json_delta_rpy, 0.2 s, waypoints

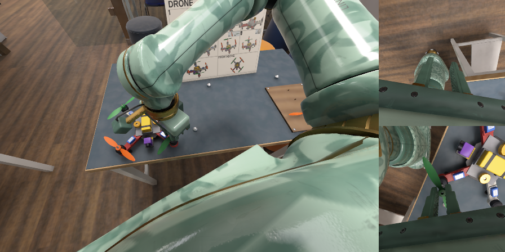R 318 -61 105, 0 0 -100, 94 34 0, 14. L 375 404 122, 0 0 -100, 75 -67 0, 33. Base. Head -29 60. Camera 150 -31 435, 44 -24 -87, -48 -88 0

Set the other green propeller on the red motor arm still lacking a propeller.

{"right": {"position": {"x": 0.7, "y": 0.6, "z": -2.4}, "rotation": {"roll": 0.0, "pitch": 0.0, "yaw": -1.0}, "grip": 0.06}, "left": {"position": {"x": -0.1, "y": -0.2, "z": 0.1}}, "head": {"pan": 0.1, "tilt": 0.0}}
